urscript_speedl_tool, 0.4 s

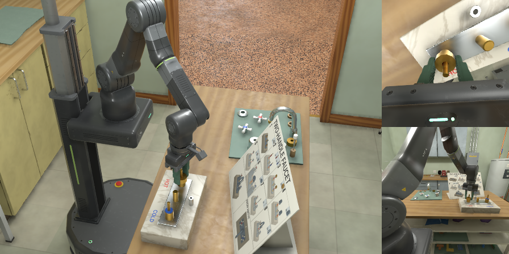R -37 1079 1136, 0 100 0, -58 0 -81, 37. Base. Camera 1171, 0 61 79, 100 0 0

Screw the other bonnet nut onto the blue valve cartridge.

speedl(in_tool([0.001, -0.002, -0.010, 0.00, 0.00, 0.00]), a=5)
rq_move(135)
set_base([0.000, 0.000, 0.000])
